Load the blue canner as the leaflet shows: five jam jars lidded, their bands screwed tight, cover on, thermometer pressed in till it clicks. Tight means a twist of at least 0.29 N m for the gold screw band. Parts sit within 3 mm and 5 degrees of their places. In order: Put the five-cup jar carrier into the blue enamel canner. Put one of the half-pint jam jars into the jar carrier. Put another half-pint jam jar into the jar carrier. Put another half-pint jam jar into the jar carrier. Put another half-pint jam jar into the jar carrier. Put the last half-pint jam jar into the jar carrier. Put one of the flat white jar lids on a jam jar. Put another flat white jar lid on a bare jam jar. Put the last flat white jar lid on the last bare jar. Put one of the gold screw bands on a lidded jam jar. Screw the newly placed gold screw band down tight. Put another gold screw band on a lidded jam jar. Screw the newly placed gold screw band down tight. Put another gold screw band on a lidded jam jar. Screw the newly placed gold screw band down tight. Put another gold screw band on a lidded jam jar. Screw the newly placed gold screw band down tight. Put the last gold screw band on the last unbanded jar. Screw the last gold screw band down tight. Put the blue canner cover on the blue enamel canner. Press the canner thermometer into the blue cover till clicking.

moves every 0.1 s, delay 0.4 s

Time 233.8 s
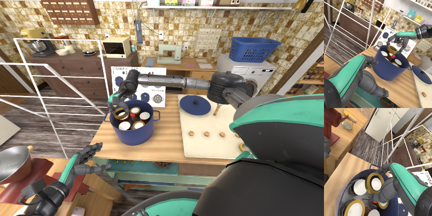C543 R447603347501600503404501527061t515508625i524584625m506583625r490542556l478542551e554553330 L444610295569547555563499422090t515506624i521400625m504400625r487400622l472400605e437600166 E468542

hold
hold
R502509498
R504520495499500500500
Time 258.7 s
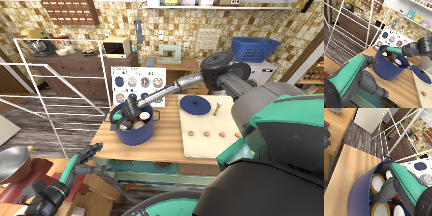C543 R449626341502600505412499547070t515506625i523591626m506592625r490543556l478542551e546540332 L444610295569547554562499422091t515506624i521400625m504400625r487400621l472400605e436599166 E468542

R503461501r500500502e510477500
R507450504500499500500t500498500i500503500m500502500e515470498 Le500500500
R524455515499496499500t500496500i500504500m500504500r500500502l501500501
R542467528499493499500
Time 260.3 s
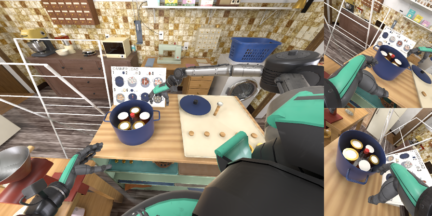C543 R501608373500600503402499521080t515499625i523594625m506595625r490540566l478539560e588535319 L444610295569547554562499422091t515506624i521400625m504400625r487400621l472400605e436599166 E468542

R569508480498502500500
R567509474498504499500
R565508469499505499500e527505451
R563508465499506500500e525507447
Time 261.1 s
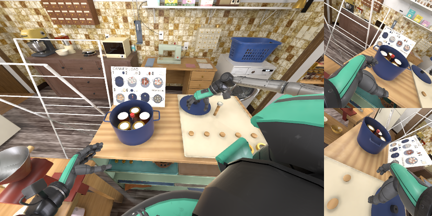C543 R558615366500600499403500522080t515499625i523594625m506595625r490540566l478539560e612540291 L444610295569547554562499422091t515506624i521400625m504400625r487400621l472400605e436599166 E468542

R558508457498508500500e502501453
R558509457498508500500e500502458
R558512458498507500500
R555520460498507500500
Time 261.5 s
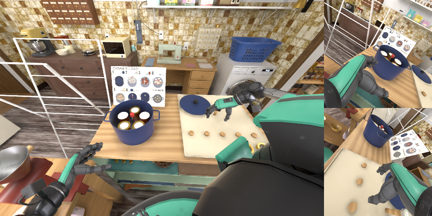C543 R583618350499600498405500532080t515499625i523594625m506595625r490540566l478539560e619541269 L444609295569547554562499422091t515506624i521400625m504400625r487400621l472400605e436599166 E468542

R545528468499506500500
R532535477499504500500
R518533487499502500500
R507525496
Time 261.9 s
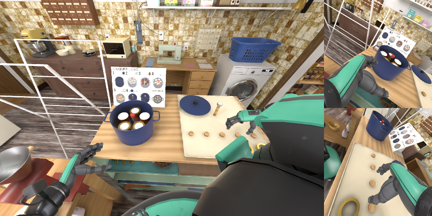C543 R606622332498600497409500542080t515499625i523594625m506595625r490540566l478539560e619543251 L444610295569547554562499422091t515506624i521400625m504400625r487400621l472400605e436599166 E468542

R501513500
hold
hold
hold
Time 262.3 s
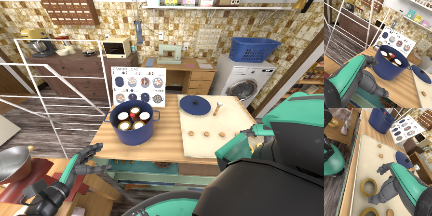C543 R621635322497600496412500548080t515499625i523594625m506595625r490540566l478539560e618549248 L444610295569547554562499422091t515506624i521400625m504400625r487400621l472400605e436599166 E468542

hold
hold
hold
hold
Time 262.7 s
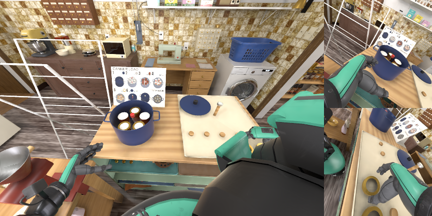C543 R621638322497600495412500548080t515499625i523594625m506595625r490540566l478539560e618550249 L444610295569547554562499422091t515506624i521400625m504400625r487400621l472400605e436599166 E468542

hold
R499500501
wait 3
R499508500
R499517500t500502500i500496500m500497500
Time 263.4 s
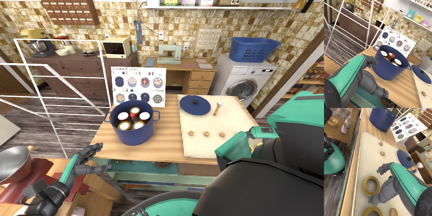C543 R621638322498600495412500548080t515499625i523594625m506595625r490540566l478539560e618550249 L444610295569547554562499422091t515506624i521400625m504400625r487400621l472400605e436599166 E468542

R499521501t500508500i500491500m500492500
R499519501t500511500i500487500m500488500
R500511500t500511500i500487500m500488500
R500504499t500502500i500499500m500494500
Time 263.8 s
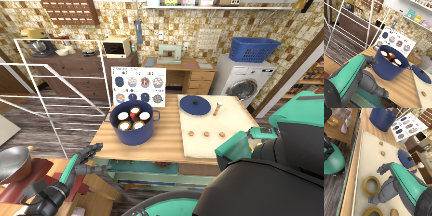C543 R621640322498600495412500548080t515499625i523594625m506594625r490540566l478539560e618551249 L444610295569547554562499422091t515506624i521400625m504400625r487400621l472400605e436599166 E468542

Rt500512500i499495500r500500499l500501499
Rt501527497i499489499m500492498r500500497l501500497
R500499500t503537494i499483498m500487497
R500491500i499482498r500500497l501501497
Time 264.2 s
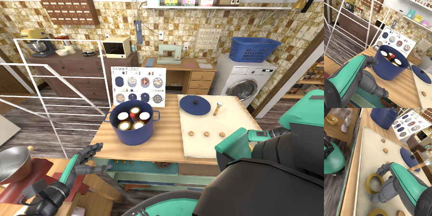C543 R620646322497600495412500548063t515505624i524584625m506584625r490540566l478539560e618555251 L444610295569547554562499422091t515506624i521400625m504400625r487400621l472400605e436599166 E468542

R500481500t503536493i498479497m500482496r500500497l501501497
R500467500
R500455500r500500497l500500498
R499442500
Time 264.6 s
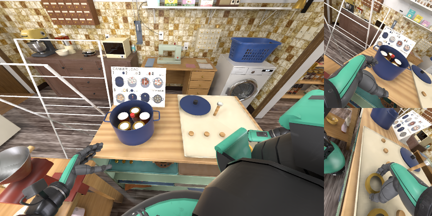C543 R620646322498600495412500548061t515508624i524585625m506584625r490540563l479539557e617555251 L444610295569547554562499422091t515506624i521400625m504400625r487400621l472400605e436599166 E468542

R495435502500501500500r500501497l500500498
R483437509500503500500
R468445516499505500500
R452460524499508501500t504536493r500501498l500501499
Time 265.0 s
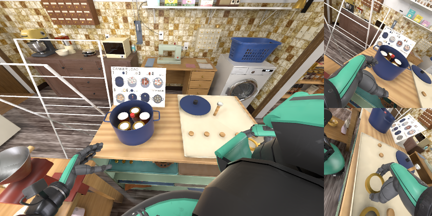C543 R620631322498600496412500548061t515508624i524584625m506584625r490540560l479540554e618548247 L444610295569547554562499422091t515506624i521400625m504400625r487400621l472400605e436599166 E468542

R443474529500509501500
R438486532500510501500
R436492532500511501500r499501499l500501499
R435497532501511501500
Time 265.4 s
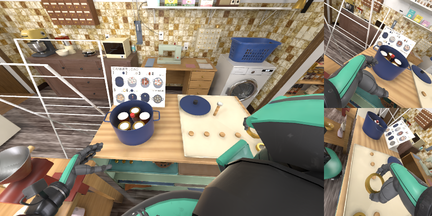C543 R612607327498600495415501553061t515508624i524584625m506584625r490541558l479540553e618538242 L444610295569547554562499422091t515506624i521400625m504400625r487400621l472400605e436599166 E468542

R435499531501511500500
R434499529501511500500
R433499527501511500500
R431499524502511501500
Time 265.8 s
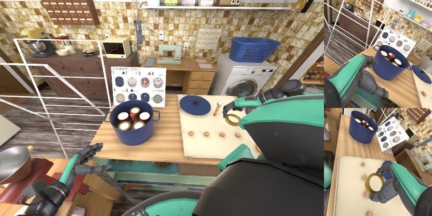C543 R590602337497600495422501563061t516508624i524584625m506583625r490542556l478541552e619532247 L444610295569547554562499422091t515506624i521400625m504400625r487400621l472400605e436599166 E468542

R430500522502511501500
R430499519501512501500
R430499517501512501500
R429499516502512501500
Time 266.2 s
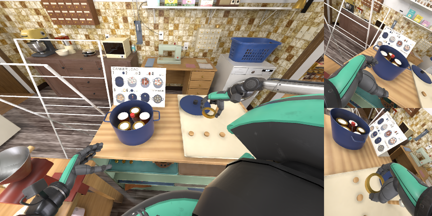C543 R560602350497600495434502575061t516508624i524584625m506583625r490542556l478542551e619525265 L444610295569547554562499422091t515506624i521400625m504400625r487400621l472400605e436599166 E468542

R429499515502512500500
R429499513501513500500
R428499512501513500500
R428499510501513500500
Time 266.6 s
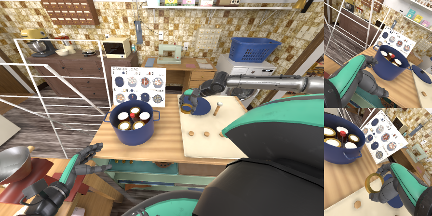C543 R536602356496600495445502583061t516508624i524584625m506583625r490542556l478542551e614529287 L444610295569547554562499422091t515506624i521400625m504400625r487400621l472400605e436599166 E468542

R428499508501512500500e436527545
R428499506501512500500e431522538
R428499505501512500500e426517531
R428500504501512500500e422514523
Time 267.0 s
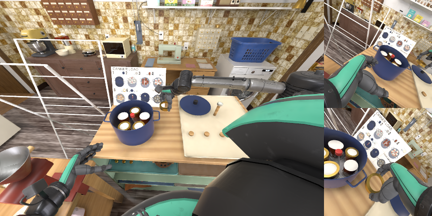C543 R507603361495600497460501591061t516508625i524584625m506583625r490542556l478542551e599543310 L444610295569547554562499422091t515506624i521400625m504400625r487400621l472400605e436599166 E468542

R429500503501512500500e422511514
R435500502501511500500e427506506
R444500502501509500500
R460499502501507500500
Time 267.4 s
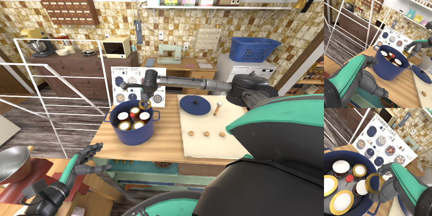C543 R478602364495600498475501597061t516508624i524584625m506583625r490542556l478542551e571553326 L444610295569547554562499422091t515506624i521400625m504400625r487400621l472400605e436599166 E468542

R474499501501505500500
R488499501
Rt501536493m500483496r500501500
R500500501
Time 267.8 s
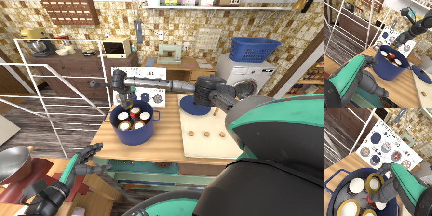C543 R452603365495600498490501600061t516508625i524584625m506583625r490542556l478542551e542556330 L444610295569547555562499422091t515506624i521400625m504400625r487400621l472400605e436599166 E468542

hold
hold
hold
hold
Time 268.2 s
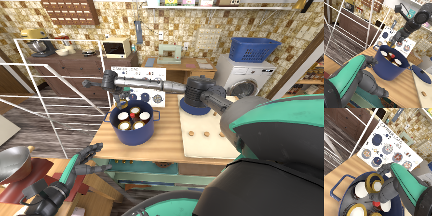C543 R445603366495600499495500600061t516508624i524584625m506583625r490542556l478542551e534556329 L444610295569547554562499422091t515506624i521400625m504400625r487400621l472400605e436599166 E468542

R498509498
R496520495499500500500
R493533492
R492539492499500499500
R494537494t504536493i497479497e492512494
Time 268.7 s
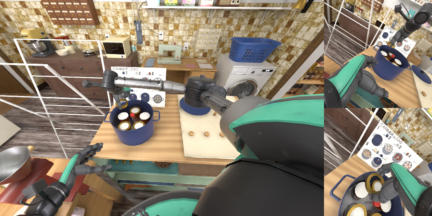C543 R445603366495600500495500600061t515508624i524584625m506584625r490543556l478542551e534556329 L444610295569547554562499422091t515506624i521400625m504400625r487400621l472400605e436599166 E468542

R498529497e496508496
R501519500
R501514500
R500511500
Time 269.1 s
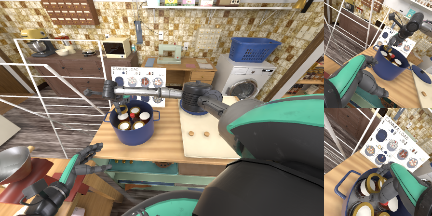C543 R443612364495600498494501600061t515508624i524584625m507584625r490543556l478542551e531561326 L444610295569547554562499422091t515506624i521400625m504400625r487400621l472400605e436599166 E468542

R500510500
R500506500500505501500
R500506500500511500500
R500506499500518500500
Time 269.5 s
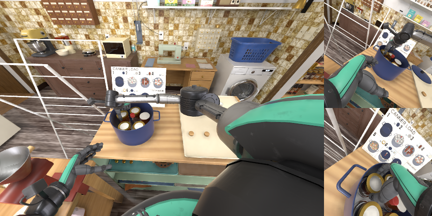C543 R442624363496600498495502600061t516508625i523584625m506583625r490543556l478542551e530564325 L444610295569547554562499422091t515506624i521400625m504400625r487400621l472400605e436599166 E468542

R500505499499524500500
R500505499499527500500
R500506499500526499500
R499506499500520499500
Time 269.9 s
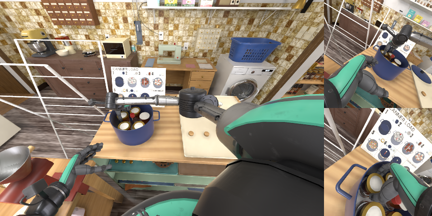C543 R441625363494600499501501600061t516507624i523584625m506583625r490543556l478542551e527565324 L444610295569547555562499422091t515506624i521400625m504400625r487400621l472400605e435599166 E468542

R500505499499514500500
R500505500499508500500
Re495498499
hold
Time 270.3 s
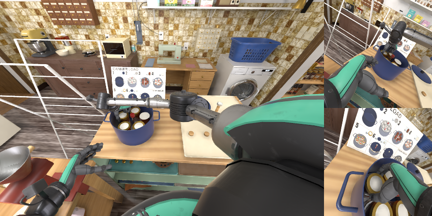C543 R442625363494600501535501594061t515507624i523584625m506583625r490543556l478542551e518566320 L444610295569547554562499422091t515506624i521400625m504400625r487400621l472400605e436599166 E468542

hold
R500496500
R500487500
R499474500500499500500
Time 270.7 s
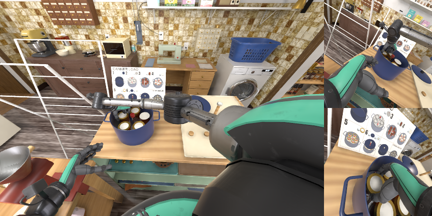C543 R441625363494600501547502588061t515507624i523584625m506583625r490543556l478542551e514566319 L444610295569547555562499422091t515506624i521400625m504400625r487400621l472400605e436599166 E468542

R500464500500495500500t501537493m500484497
R500459499500480500500
R501461500500464500500e537484521
R501463501500453500500e545483521
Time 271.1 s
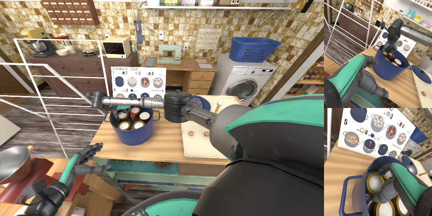C543 R442624362495600501547502588061t516507624i523584625m506583625r490543556l478542551e515565319 L444610295569547554562499422091t515506624i521400625m504400625r487400621l472400605e436599166 E468542

R501465501500450499500e545483517
R501465500500448500500e542486512
R500465499500448500500e536486509
R501467496500448500500e530487506
